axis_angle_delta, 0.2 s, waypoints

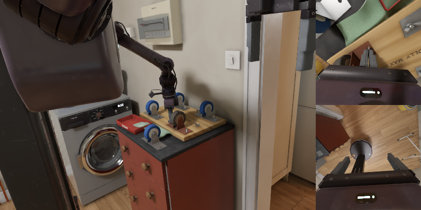R 395 -202 441, 0 0 -100, 0 -100 0, 110. L 375 500 59, 0 0 -100, 33 95 0, 3. Base. Camera 115 -538 513, 18 93 -33, 97 -22 -11

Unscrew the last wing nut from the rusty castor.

right position: 0.0 0.0 0.0
left position: 0.0 0.0 0.0; rotation: 0.00 0.00 1.00 20.3; gripper: 0.0
base: 0.0 0.0 0.0
